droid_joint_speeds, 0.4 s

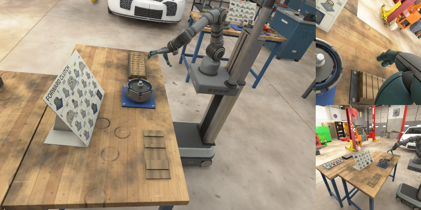R joints -23 17 19 94 -45 64 89, 474 216 1087, 0 0 -100, 87 -50 0, 81, tips 13 -31 89, 18 110 90, 3 110 91. Torso joints 588. Base. Camera 687 1273 1660, -19 -75 -63, -98 10 17

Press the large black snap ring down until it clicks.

done
